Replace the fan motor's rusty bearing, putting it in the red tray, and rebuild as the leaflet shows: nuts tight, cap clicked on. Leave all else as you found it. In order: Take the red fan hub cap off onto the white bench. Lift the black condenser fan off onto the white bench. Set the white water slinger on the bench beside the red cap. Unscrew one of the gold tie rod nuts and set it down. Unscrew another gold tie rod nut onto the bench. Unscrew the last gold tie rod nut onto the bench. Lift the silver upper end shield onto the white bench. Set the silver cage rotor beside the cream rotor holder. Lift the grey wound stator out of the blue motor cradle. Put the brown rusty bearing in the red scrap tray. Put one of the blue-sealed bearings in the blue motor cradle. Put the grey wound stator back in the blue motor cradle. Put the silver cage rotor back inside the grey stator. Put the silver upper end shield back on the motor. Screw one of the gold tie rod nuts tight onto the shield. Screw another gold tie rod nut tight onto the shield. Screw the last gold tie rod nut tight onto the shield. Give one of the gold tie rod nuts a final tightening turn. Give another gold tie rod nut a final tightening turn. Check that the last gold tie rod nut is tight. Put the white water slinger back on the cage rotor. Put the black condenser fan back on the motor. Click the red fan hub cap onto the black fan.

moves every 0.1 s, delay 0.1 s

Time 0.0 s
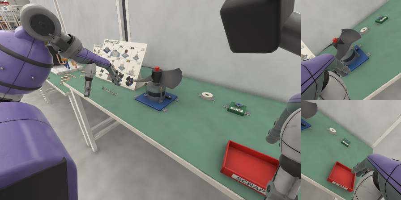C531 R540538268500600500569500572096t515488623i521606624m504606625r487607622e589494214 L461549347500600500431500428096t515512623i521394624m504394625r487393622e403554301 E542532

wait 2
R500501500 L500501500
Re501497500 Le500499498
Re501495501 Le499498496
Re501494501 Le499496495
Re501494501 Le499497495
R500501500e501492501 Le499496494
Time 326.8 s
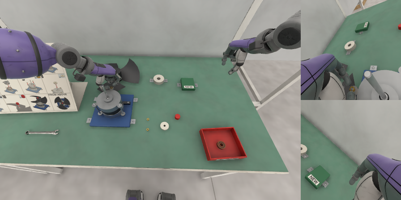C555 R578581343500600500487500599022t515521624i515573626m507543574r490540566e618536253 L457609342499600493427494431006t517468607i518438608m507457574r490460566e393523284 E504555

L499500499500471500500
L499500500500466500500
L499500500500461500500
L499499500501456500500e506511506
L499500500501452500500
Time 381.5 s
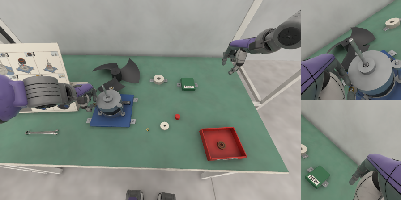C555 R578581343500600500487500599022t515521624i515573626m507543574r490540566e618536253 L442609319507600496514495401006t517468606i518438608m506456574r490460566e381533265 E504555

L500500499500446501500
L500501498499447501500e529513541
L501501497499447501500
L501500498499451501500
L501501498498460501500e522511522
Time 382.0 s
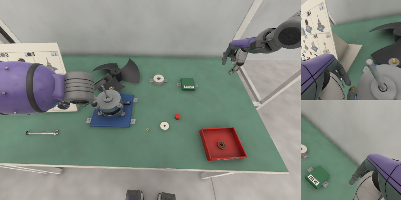C555 R578581343500600500487500599022t515521624i515573626m507543574r490540566e618536253 L442609319508600504592494462006t517468606i518438608m506456574r490460566e394540282 E504555

L501500498499472501500
L501500499499487501500
hold
hold
L500500500500500500500
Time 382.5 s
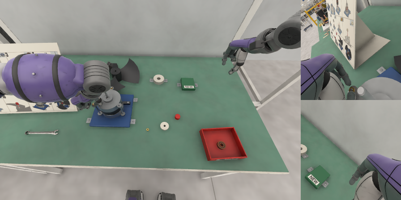C555 R578581343500600500487500599022t515521624i515573626m507543574r490540566e618536253 L443609318506600505599495486006t517468606i518438608m506456574r490460566e399542286 E504555

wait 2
Lt500495500i500505500
hold
Li500505500
L500500500500501500500t500502500i500505500
Li500505500
L499501500500502500500t500501500i500501500
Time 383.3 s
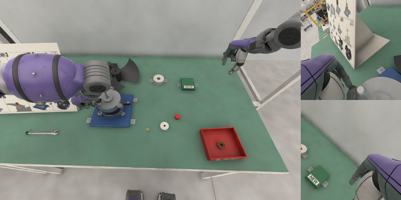C555 R578581343500600500487500599022t515521624i515573626m507543574r490540566e618536253 L443609318506600505599495485001t517466606i519445608m507456574r490460566e398542286 E504555

L500501500500508500500t501498499i501502498r500500499
L500500501500517500500t501496498i501502497m500500497r500500497
L499500501500530500500
L499500502500541500500t500497499i500504498m500500497r500500497e479487479
L499501502500547500500t500496499i500505498m500500497r500500497
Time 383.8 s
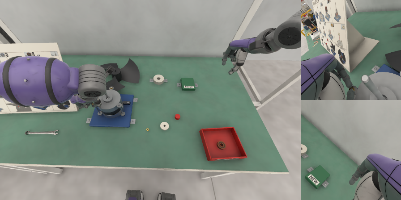C555 R578581343500600500487500599022t515521624i515573626m507543574r490540566e618536253 L442609318507600502589495455000t518466606i519445607m507456571r490460563e393539281 E504555

L499501502500548500500t500496498i501506498m500500497r500500497
L499501502500549500500t501495498m500500497r500500497
L500501502500548500500
L500501502500548499500t500494497i501506497m500500497r500499498
L501502501500548499500
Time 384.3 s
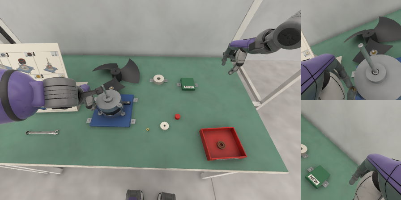C555 R578581343500600500487500599022t515521624i515573626m507543574r490540566e618536253 L443609320506600496515495401000t517466606i519445608m507456566r490459559e381533264 E504555

L501502501500547500500m500500497r500499498
L501502500499545500500e495490489
L501502500499541499500
L501502500500538499500m500499499r500499499
L501502500500536499500
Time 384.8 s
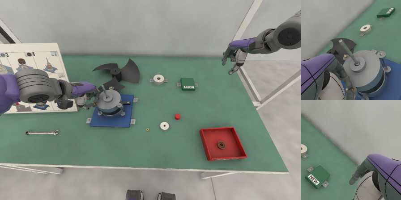C555 R578581343500600500487500599022t515521624i515573626m507543574r490540566e618536253 L443609320501600493447494416000t517465606i519445608m507456563r490458557e378529258 E504555

L501502500500536500500
L501502500499535500500
L501502500499538500500
L501502500499543499500
L501501499499546499500
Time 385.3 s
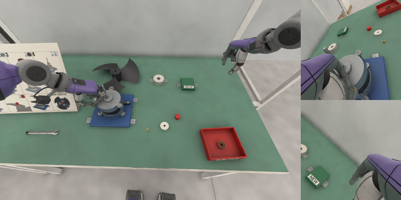C555 R578581343500600500487500599022t515521624i515573626m507543574r490540566e618536253 L443609320496600494403494475000t517465606i519445608m507455563r490457556e381529266 E504555

L501501499499547500500e518503532
L501502499499548500500
L501502498499549500500
L501502498499549500500e525503532
L501502498499549500500
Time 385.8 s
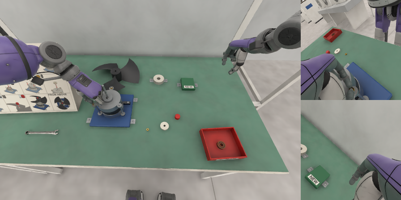C555 R578581343500600500487500599022t515521624i515573626m507543574r490540566e618536253 L444609320493600499413495550000t517465606i519445608m507455563r490457556e392531282 E504555

L500502498499549500500
L500502498500549501500e524499524
L500502498500548501500
L499502498499549501500
L499502498499548501500e519496515
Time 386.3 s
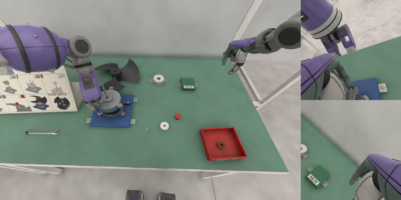C555 R578581343500600500487500599022t515521624i515573626m507543574r490540566e618536253 L444609319494600505483494598000t517465606i519445608m507455563r490457556e404531293 E504555

L498502498499548501500
L498501498499545501500
L499501499500538501500
L499502499500526500500
L499502499500514500500
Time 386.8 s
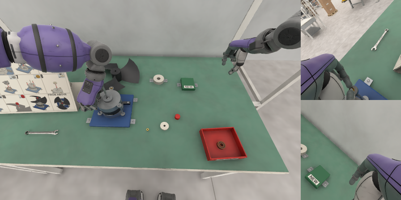C555 R578581343500600500487500599022t515521624i515573626m507543574r490540566e618536253 L444609318499600508556494583000t517465606i519445608m507455563r490457556e408529296 E504555

hold
L500501500
hold
L500500500500500500500
hold
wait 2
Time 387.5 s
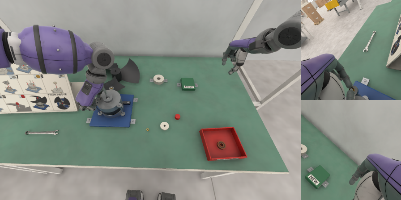C555 R578581343500600500487500599022t515521624i515573626m507543574r490540566e618536253 L444609318499600508562494578000t517465606i519445608m507455563r490457556e408529296 E504555

L500501500t501496498i501504498
L500501500499499500500t500499500i500501500
Lt500501500i500499500
L500501500500495500500t500502500i500498500
L501501500500478500500t500503500i500497500
L502500501500459500500t500503500i499497500
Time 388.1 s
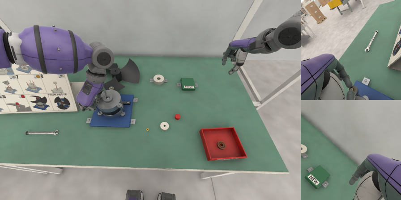C555 R578581343500600500487500599022t515521624i515573626m507543574r490540566e618536253 L444609318498600507551494586003t517467606i519443608m507455563r490457556e408530296 E504555

L502500502500450500500i499495500m500501505r500502504e491505493
L501500502500447500500t500499500m500502507r500501505
L501500502500446500500m500501507r500501505
L500500501500448499500m500500506r500501506e479502482
L500500502500447499500
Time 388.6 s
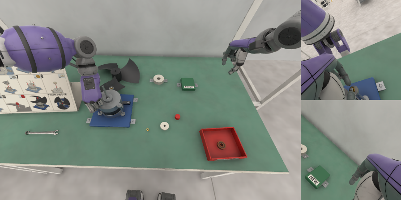C555 R578581343500600500487500599022t515521624i515573626m507543574r490540566e618536253 L444609319493600503460495592005t517468606i518438608m507457571r490459563e400532290 E504555

L499500503500447499500
L499500502500447499500m499500501r500500501e473498470
L498500501500447500500r500500501
L499499501501447500500m500500501
L499500501501448499500
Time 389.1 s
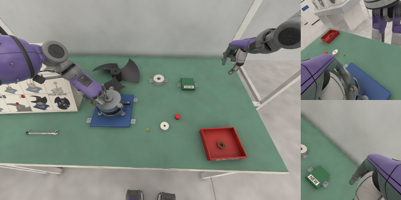C555 R578581343500600500487500599022t515521624i515573626m507543574r490540566e618536253 L444609320493600495402494520005t517468606i518438608m506457574r490460566e387532275 E504555

L498500501501450499500e481493467
L498501500500452500500
L499500500501457500500
L499500499501461499500
L499499500500464499500
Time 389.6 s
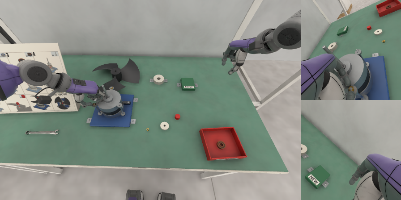C555 R578581343500600500487500599022t515521624i515573626m507543574r490540566e618536253 L443609320499600493423495436005t517468606i518438608m506457574r490460566e379529261 E504555

L499500499500465500500
L499500499500465500500
L499500499500464500500
L499500500500460500500
L499500500501455500500
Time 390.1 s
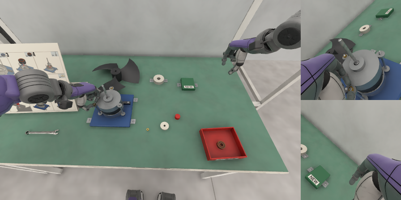C555 R578581343500600500487500599022t515521624i515573626m507543574r490540566e618536253 L443609319503600492471494405005t517468606i518438608m506457574r490460566e378531258 E504555

L499500500501451500500
L499500499501449500500e515509532
L499500499500448501500
L500499499500446501500
L501500498499447501500
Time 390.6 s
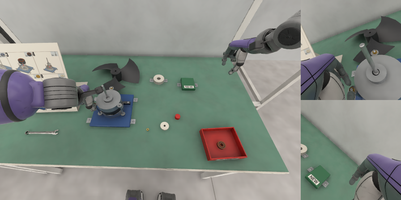C555 R578581343500600500487500599022t515521624i515573626m507543574r490540566e618536253 L442609319508600500559495419005t517468606i518438608m506457574r490460566e386536273 E504555

L501501497499447501500e530515537
L501501497499452501500
L501500498499460501500
L501501498498471501500
L501500499499486501500
